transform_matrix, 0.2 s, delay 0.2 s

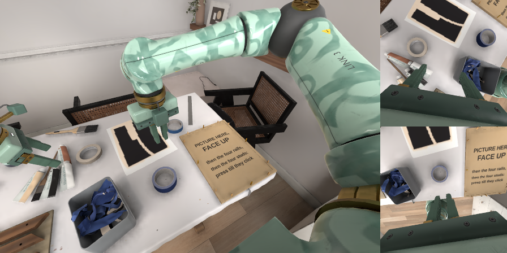R 448 -109 1035, -4 -2 -100, 10 -99 2, 14. L 594 204 977, 15 -38 -91, -94 -35 0, 80. Base. Head -29 44. Camera 144 -40 1364, 63 -34 -69, -48 -88 0
right matrix: 0.994 0.105 -0.042 0.448 0.104 -0.994 -0.022 -0.109 -0.044 0.018 -0.999 1.035; gripper: 0.014
left matrix: 0.320 -0.936 0.145 0.594 -0.856 -0.352 -0.378 0.204 0.405 -0.003 -0.914 0.977; gripper: 0.080
base: 0.000 0.000 0.000
head: -0.498 0.764

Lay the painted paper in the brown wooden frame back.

right matrix: 0.994 0.105 -0.042 0.448 0.104 -0.994 -0.023 -0.109 -0.044 0.019 -0.999 1.036
left matrix: 0.320 -0.936 0.149 0.593 -0.856 -0.353 -0.379 0.204 0.407 -0.006 -0.913 0.977
base: -0.003 0.036 -0.211
